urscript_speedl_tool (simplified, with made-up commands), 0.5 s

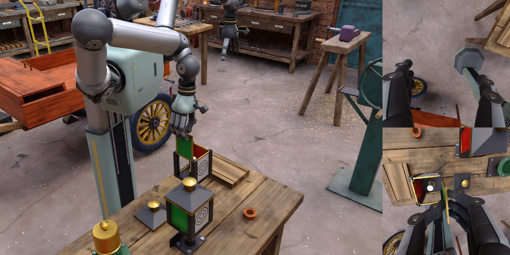R -29 566 950, -7 99 -10, -65 -12 -75, 0, tips 0 -8 145, 23 8 146, 0 8 146, -23 8 146. L 184 474 1581, 0 100 0, -43 0 -90, 126, tips 0 76 145, 23 -74 147, 0 -74 147, -23 -74 147. Base. Camera 870, 0 50 87, 100 1 0

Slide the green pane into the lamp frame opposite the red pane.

right: speedl(in_tool([0.000, -0.006, 0.046, 0.00, 0.00, 0.00]), a=5)
right: rq_move(255)
right: set_thumb([0.000, 0.000, 0.000])
right: set_index([0.000, 0.000, 0.000])
right: set_middle([0.000, 0.000, 0.000])
right: set_ring([0.000, 0.000, 0.000])
left: speedl(in_tool([-0.001, 0.000, 0.000, 0.00, 0.00, 0.00]), a=5)
left: rq_move(0)
left: set_thumb([0.000, 0.000, 0.000])
left: set_index([0.000, 0.000, 0.000])
left: set_middle([0.000, 0.000, 0.000])
left: set_ring([0.000, 0.000, 0.000])
set_base([0.000, 0.000, 0.000])
